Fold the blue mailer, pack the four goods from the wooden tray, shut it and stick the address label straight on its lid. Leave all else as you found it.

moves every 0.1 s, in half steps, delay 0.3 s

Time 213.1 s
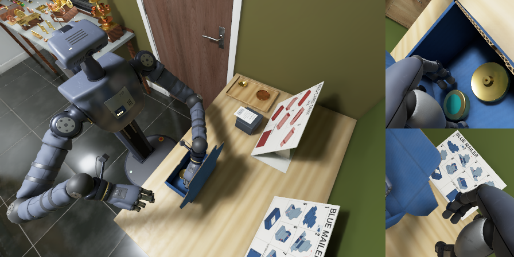C557 R440675286525597497596475486035t515522624i523572625m506572625r490540566l479539560e332667276 L479737320512599490556502583060t515491624i524416626m506416626r490460566l478461559e485702421

L491480492500462503500
L491480492499464504500
L491482495499464504500
L491482495499464504500
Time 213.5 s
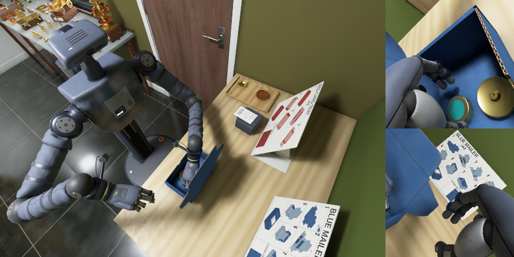C557 R440675286525597497596475486035t515522624i523572625m506572625r490540566l479539560e332667276 L477734319511599492537504593060t515491624i524416626m506416626r490460566l479461559e483704422

L489480494500464503500
L491480492500464503500
L491480492499464504500
L489482494499462504500
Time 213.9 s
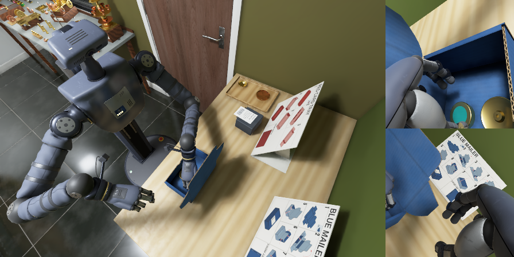C557 R440675286525597497596475486035t515522624i523572625m506572625r490540566l479539560e332667276 L476730318510599494510505599060t515491624i524416626m506416626r490460566l479461559e480706420

L489480494500462503500
L491480495500464503500
L491480492499464504500
L491482492499464504500
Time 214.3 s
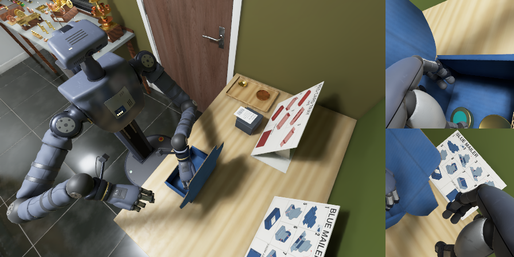C557 R440675286525597497596475486035t515522624i523572625m506572625r490540566l479539560e332667276 L473725316508600496481505598060t515491624i524416626m506416626r490460566l479461559e476708416

L489482494500464503500
L491480495500464503500e484494466
L491480495500464503500e487490466
L494482498500464503500e493486468
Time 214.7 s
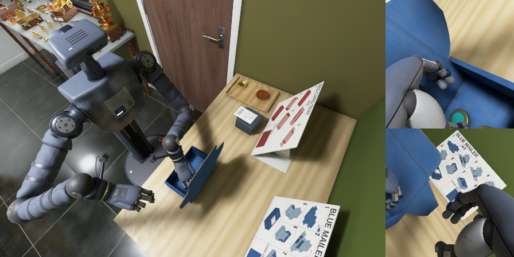C557 R440675286525597497596475486035t515522624i523572625m506572625r490540566l479539560e333667276 L471721315505600498455505589060t515491624i524416626m506416626r490460566l479461559e471709409

L497482500499464504500e502480473
L505482509499464504500e513476482
L516482521500466503500t500504500i500496500m500496500e521478494
L538488545502476501500t500513500i500487500m500487500e529492521
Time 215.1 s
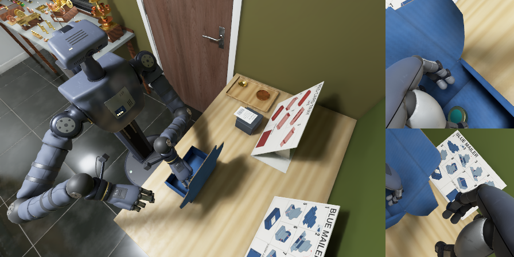C557 R440675286525597497596475486035t515522624i523572625m506572625r490540566l479539560e333667276 L469717314504600499432503573060t515491624i524416626m506416626r490460566l479461559e468708402

L556494564502486501500t500519500i500483500m500480500e546498551
L565500575500490500500t500517498i500486499m500483499e567484569
L565498575500490500500t500509498i500492498m500490499e568478575
L564498574500490500500i500496499e548486574
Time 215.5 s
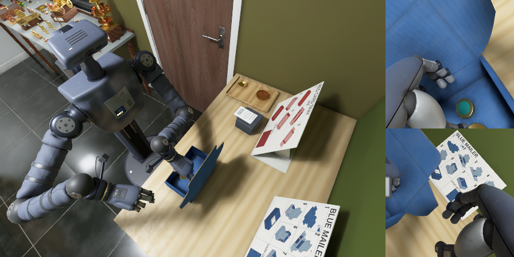C557 R440675286525597497596475486035t515522624i523572625m506572625r490540566l479539560e333667276 L473714319502600499417502555070t515495625i524411626m506411626r490460566l479461559e472704402

L564498574502490501500m500497500
L565498572502490501500m500497500
L565500572500490500500
L565500575500490500500
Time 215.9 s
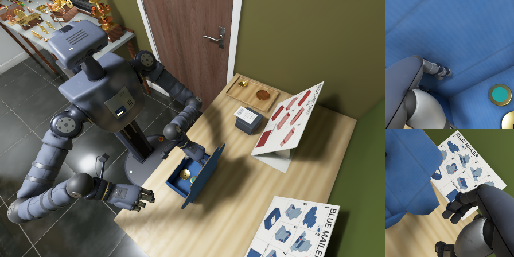C557 R440675286525597497596475486035t515522624i523572625m506572625r490540566l479539560e333667276 L487713335502600499412502548096t515511623i524398625m506395625r490460566l479461559e484701418

L565498575502490501500
L565498572500490500500e517486574
L562498572500490500500e513482576
L564498574500490500500m500501500e507482573
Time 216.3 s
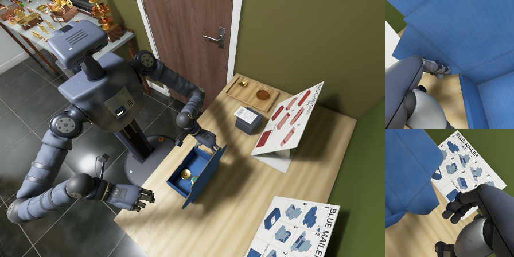C557 R440675286525597497596475486035t515522624i523572625m506572625r490540566l479539560e332667276 L501713351501600499409502541096t515512623i524394624m506393626r490460566l479461559e489701434

L564498574500490500500
L564498574501490498500
L564498574501490498500
L564500574500490500500
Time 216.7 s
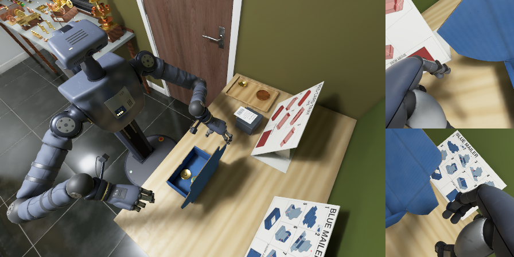C557 R440675286525597497596475486035t515522624i523572625m506572625r490540566l479539560e332667276 L515713367501600499406501534096t515512623i524394624m506393625r490460566l479461559e491698450

L565500572500490500500
L564498574500490500500
L564498574502490501500
L562498572500490500500
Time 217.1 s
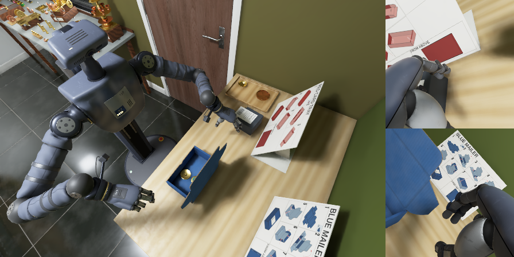C557 R440675286525597497596475486035t515522624i523572625m506572625r490540566l479539560e332667276 L529712384501600499404501527096t515512623i524394624m506393625r490460566l479461559e491694465

L562498572500490500500
L564498574501490498500
L564498574501490498500
L564498574500490500500
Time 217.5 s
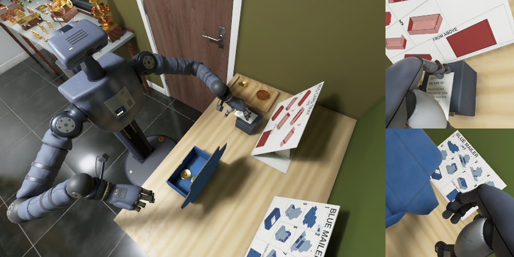C557 R440675286525597497596475486035t515522624i523572625m506572625r490540566l479539560e332667276 L543712400501600499402501520096t515512623i524394624m506393625r490460566l479461559e489688476

L564500574500490500500
L564500574500490500500
L562498572500490500500
L564498574501490498500
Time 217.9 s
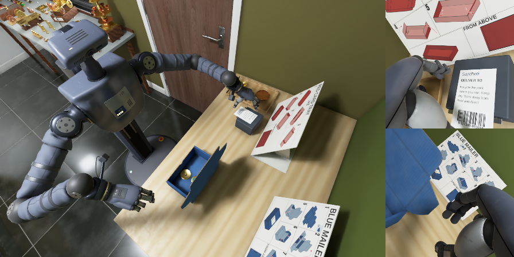C557 R440675286525597497596475486035t515522624i523572625m506572625r490540566l479539560e332667276 L558711416501600500401501513096t515512623i524394624m506393625r490460566l479461559e488683484

L564498574501490498500
L563498571500490500500
L562500572500490500500
L561508571501490498500
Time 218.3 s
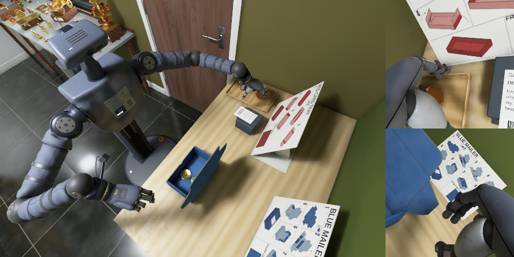C557 R440675286525597497596475486035t515522624i523572625m506572625r490540566l479539560e332667276 L572711432501600500400501505096t515512623i524394624m506393625r490460566l479461559e488679486

L559522567501492498500
L551548555
L538564542501498498500
L525560526
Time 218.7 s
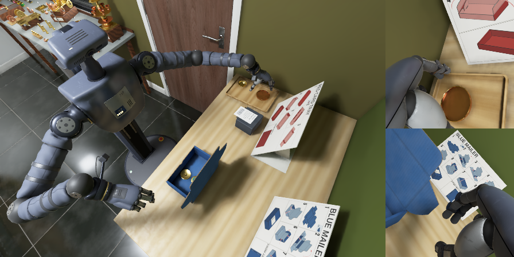C557 R440675286525597497596475486035t515522624i523572625m506572625r490540566l479539560e332667276 L585712448500600500400500498096t515512623i524394624m506393625r490460566l479461559e490678484

L514540514
L505520507
L500506503
hold
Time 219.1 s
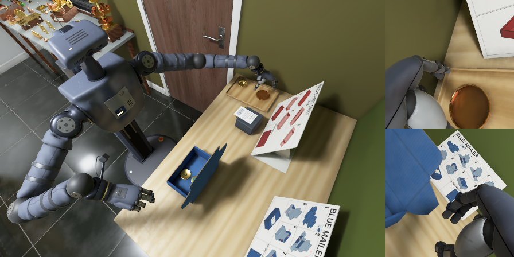C557 R440675286525597497596475486035t515522624i523572625m506572625r490540566l479539560e332667276 L594723458500600500400500496096t515512623i524394624m506393625r490460566l479461559e492680479

hold
hold
hold
hold
hold
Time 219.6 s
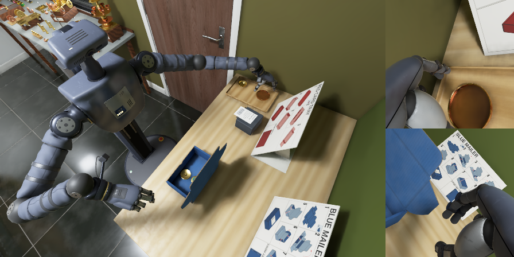C557 R440675286525597497596475486035t515522624i523572625m506572625r490540566l479539560e333667276 L595726459501600500400501496096t515512623i524394624m506393625r490460566l479461559e493681478

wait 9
L500508500
L498520499
L497536497
L498544496
L500540497
L500530500
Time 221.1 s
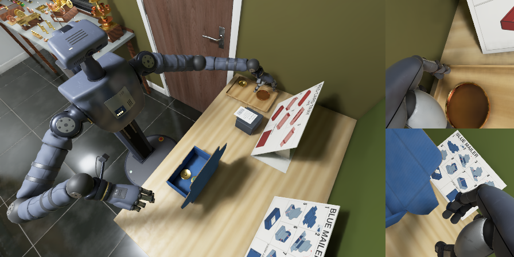C557 R440675286525597497596475486035t515522624i523572625m506572625r490540566l479539560e333667276 L595728458501600500400501496096t515512623i524394624m506393625r490460566l479461559e492682477

L499522502
L500516500
hold
L500502500
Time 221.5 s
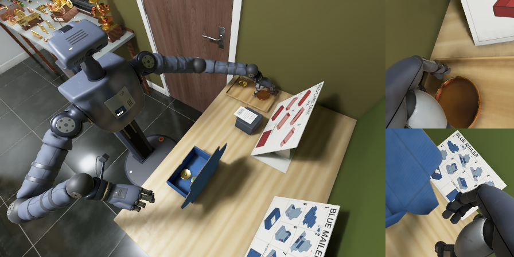C557 R440675286525597497596475486035t515522624i523572625m506572625r490540566l479539560e333667276 L595737458501600500400501496096t515512623i524394624m506393625r490460566l479461559e492684475

Lt500491501i500507501m500505500
Lt500490501i500508501
Lt500491501i500507501m500505500
Lt500493500i500505500m500505500
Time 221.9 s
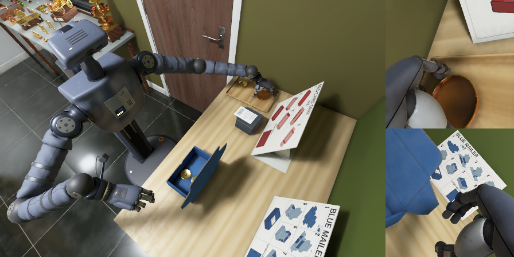C557 R440675286525597497596475486035t515522624i523572625m506572625r490540566l479539560e333667276 L595738458501600500400501496096t515512623i524394624m506393625r490460566l479461559e492685475

Lt500493500i500505500m500505500
Lt500498500i500499500m500505500
Lt500497500i500502500m500501500
Lt500492501i500505501m500502500r500500499l500500499
L500498500t500491501r500500497l500500497
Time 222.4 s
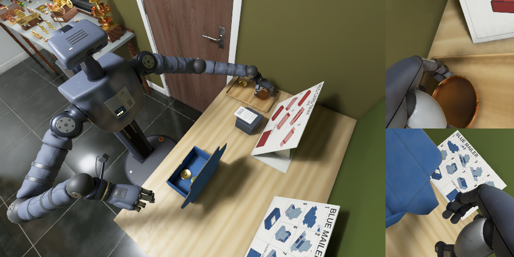C557 R440675286525597497596475486035t515522624i523572625m506572625r490540566l479539560e333667276 L595738458501600500400501496083t515500624i524403625m506401625r490460566l479461559e492685475

L500490500t500491501m500503500
L500478500i499505501r500500497
L500460500r500500497l501499498
L500446500
L500450500
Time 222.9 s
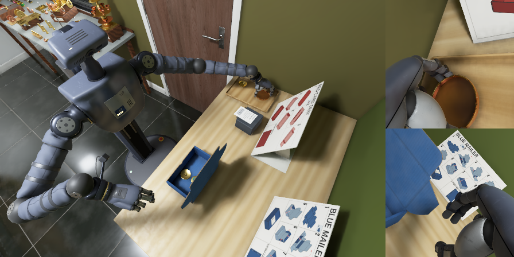C557 R440675286525597497596475486035t515522624i523572625m506572625r490540566l479539560e333667276 L595738458501600500400501496082t515499624i524403625m506401625r490460563l478461557e492685475

L500464500r500499498l500500498
L500482500
L500494500
hold
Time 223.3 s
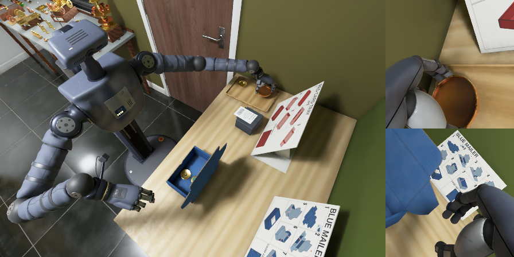C557 R440675286525597497596475486035t515522624i523572625m506572625r490540566l479539560e333667276 L595728458501600500400501496082t515499624i524403625m506401625r490460561l479460555e492682477

hold
L495486493
L489468488
L478446479
L468434466500504500500
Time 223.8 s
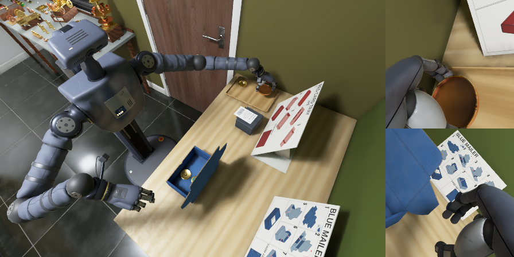C557 R440675286525597497596475486035t515522624i523572625m506572625r490540566l479539560e333667276 L595726458501600500400501496082t515499624i524403625m506401625r490459559l479460553e492681478

L450446451500514500500e486484535
L435466438499522502500e478486542
L427486431499528502500
L424498429499532502500
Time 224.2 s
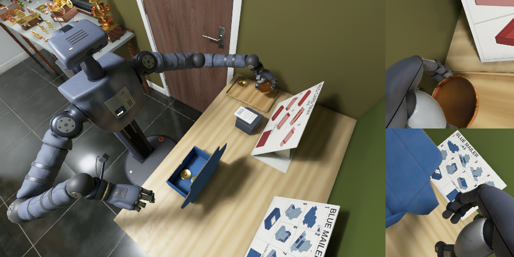C557 R440675286525597497596475486035t515522624i523572625m506572625r490540566l479539560e333667276 L591716453501600500400501497082t515499624i524403625m506401625r490459559l479460553e491679481

L422504428499534502500
L422502428499534502500
L422504425499534502500
L424502426500534500500
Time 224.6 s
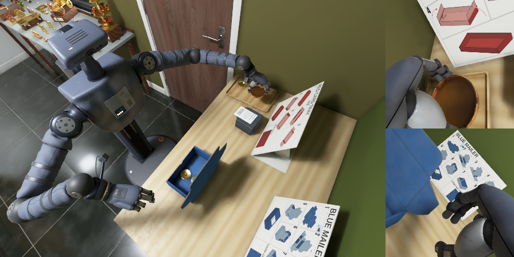C557 R440675286525597497596475486035t515522624i523572625m506572625r490540566l479539560e333667276 L575711439501600500401501516082t515499624i524403625m506401625r490459559l479460553e486677490

L422502428500534500500
L422502428499534502500
L422504428499534502500
L424502429499534502500
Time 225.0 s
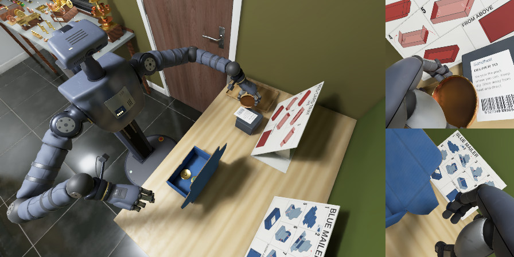C557 R440675286525597497596475486035t515522624i523572625m506572625r490540566l479539560e333667276 L558712423501600500409501541082t515499624i524403625m506401625r490459559l479460553e484677493

L422502428499534502500
L424502426499534502500
L425502427500532500500
L424502429500532500500
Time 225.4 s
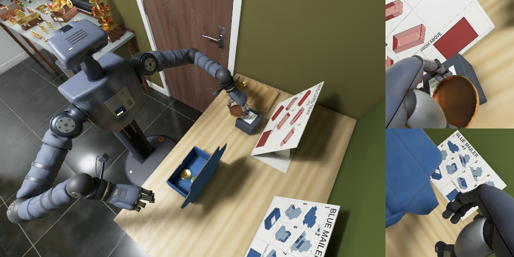C557 R440675286525597497596475486035t515522624i523572625m506572625r490540566l479539560e333667276 L541712407501600500422501563082t515499624i524403625m506401625r490459559l479460553e484680492

L422502428499534502500
L424502426499532502500
L428502424500528500500
L430502421500526500500
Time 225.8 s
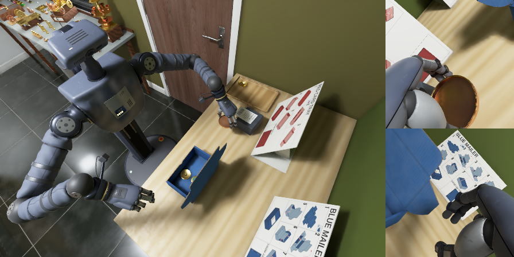C557 R440675286525597496596475486035t515522624i523572625m506572625r490540566l479539560e333667276 L524713391501600500440501580082t515499624i524403625m506401625r490459559l479460553e486686485

L436502418499520502500
L438502415499512502500
L444504411500506500500
L449504408
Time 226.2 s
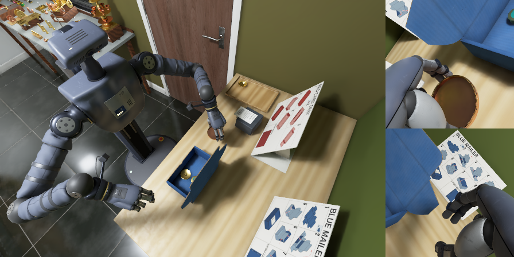C557 R440675286525597496596475486035t515522624i523572625m506572625r490540566l479539560e333667276 L508714374500600499460501591082t515499624i524403625m506401625r490459559l479460553e488693471

L450504407
L452508411
L461528428
L473552451
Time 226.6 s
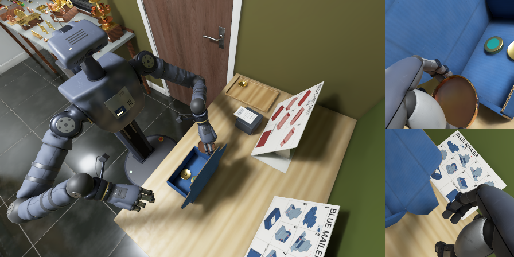C557 R440675286525597496596475486035t515522624i523572625m506572625r490540566l479539560e333667276 L496715355500600500465500594082t515499624i524403625m506401625r490459559l479460553e490700451

L486568476
L497572495
L500566503
L500554503
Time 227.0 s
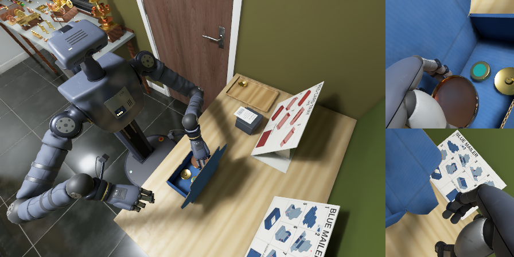C557 R440675286525597497596475486035t515522624i523572625m506572625r490540566l479539560e333667276 L487721339500600500465500594082t515499624i524403625m506401625r490459559l479460553e486704436

L500538500
L500524500498500499500t501494500i500504500
L500510500t500498500i500501500m500501500
Lt500501500i500499500m500499500
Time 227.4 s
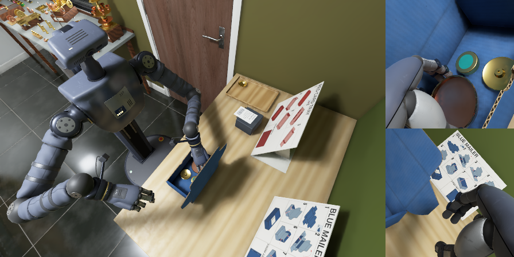C557 R440675286525597497596475486035t515522624i523572625m506572625r490540566l479539560e333667276 L487735338500600499465500594082t515499624i524403625m506401625r490459559l479460553e482709439

L500498500t500502500i500498500m500497500
Lt500503500i500497500m500496500
Lt500504500m500495500
Lt500510499i500496500m500495500r500500502l500500502
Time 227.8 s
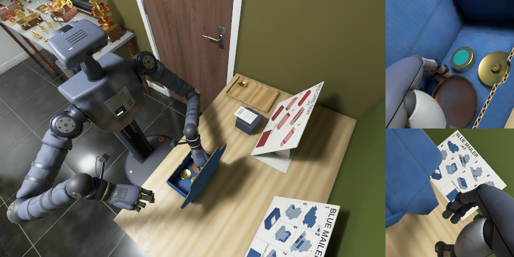C557 R440675286525597497596475486035t515522624i523572625m506572625r490540566l479539560e333667276 L487739338500600499465501594084t515500624i524402625m506401625r490459559l479460553e481710440

Lr500500503l500500503
Li500497499m500499500r500500504l500500503
Li500498500r500499503l500500503
Lr500500502
